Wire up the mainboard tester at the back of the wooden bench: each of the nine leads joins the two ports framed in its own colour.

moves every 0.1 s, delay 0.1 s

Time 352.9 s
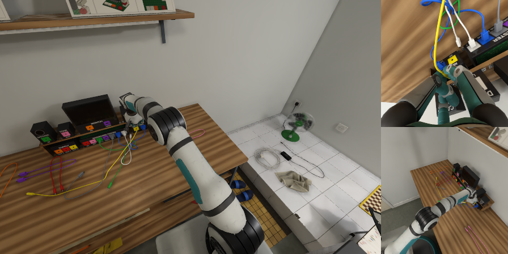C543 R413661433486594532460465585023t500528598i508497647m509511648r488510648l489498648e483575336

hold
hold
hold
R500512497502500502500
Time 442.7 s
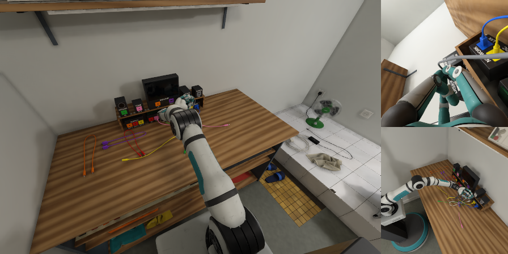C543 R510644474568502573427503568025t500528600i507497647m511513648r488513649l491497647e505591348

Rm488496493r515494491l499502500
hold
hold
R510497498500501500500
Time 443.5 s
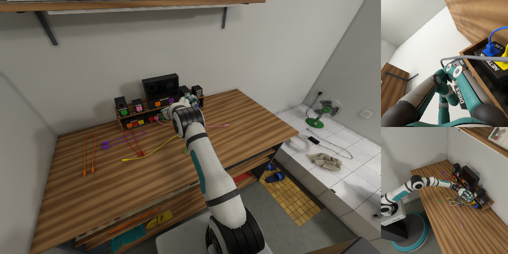C543 R518642472571505570430503571022t500528600i509497648m511512648r490509647l496495644e508587348

R528498492497515524500
R523501492498514524500
R520502493498513525500
R519503493498512525500
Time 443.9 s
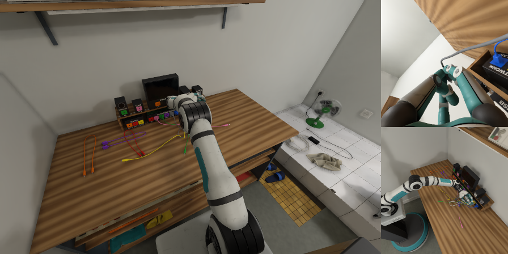C543 R530642469579529555446488583022t500528600i509497648m511512648r490509647l496495644e513581347

R517504493498512525500
R516506493499512525500
R514508493499512526500
R513508493499511526500
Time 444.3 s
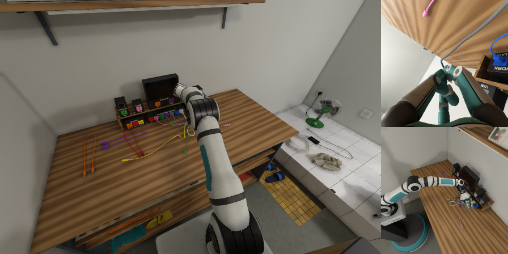C543 R538646466569561538473474592022t500528600i509497648m511512648r490509647l496495644e520578347

R513510493499511526500
R513513493499512525500
R512514494499512525500
R511517493499512526500
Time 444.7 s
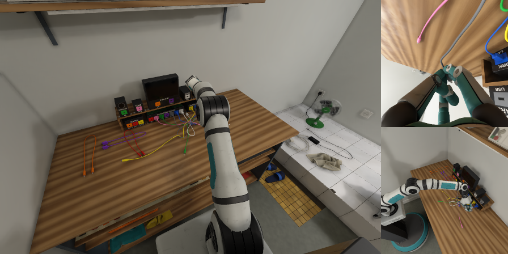C543 R543651463547584527500470595022t500528600i509497648m511512648r490509647l496495644e528575348

R510521493499512526500
R509528493499512524500
R508536494498511521500
R506535495497508514500
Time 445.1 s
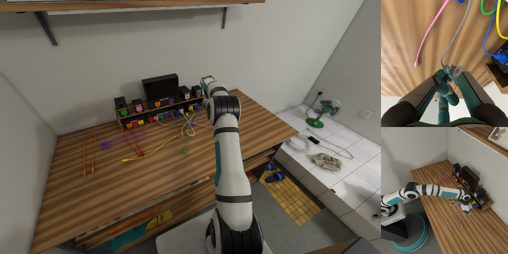C543 R546661460517597519528476593022t500528600i509497648m511512648r490509647l496495644e537576349

R503529497497503506500
R500520498
R500514498499500500500
R500509499
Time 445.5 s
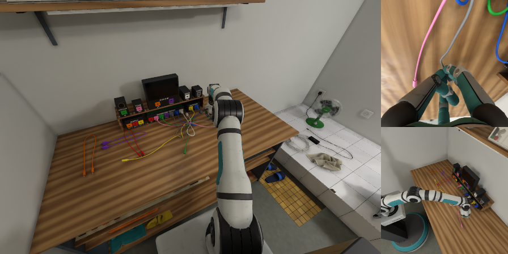C543 R547675459506599515537484592022t500528600i509497648m511512648r490509647l496495644e541582352

R500505499
R500502499
hold
hold
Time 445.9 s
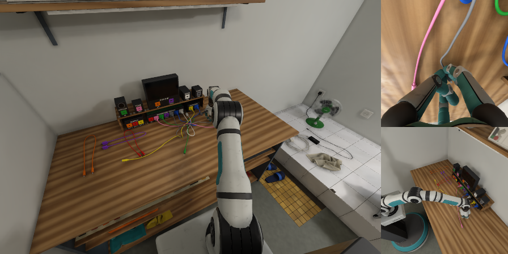C543 R547678459506599514537485592022t500528600i509497648m511512648r490509647l496495644e541584353

hold
hold
hold
R499498499
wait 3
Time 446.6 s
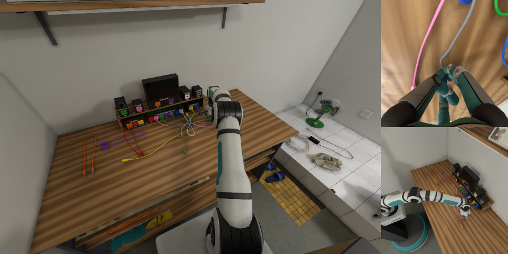C543 R547678459506599514537485592022t500528600i509497648m511512648r490509647l496495644e541584353

R500501499
R500502499
hold
hold
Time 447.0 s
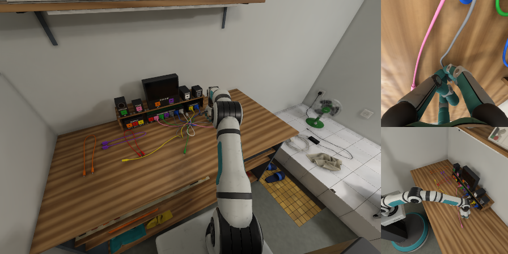C543 R547678459506599514537485592022t500528600i509497648m511512648r490509647l496495644e541584353

hold
Ri511497501m506509500r493510500l487499502
Ri511496501m507510500
Ri511496501m507509499l486499502
Ri505498500m504506500r494509500l493499501
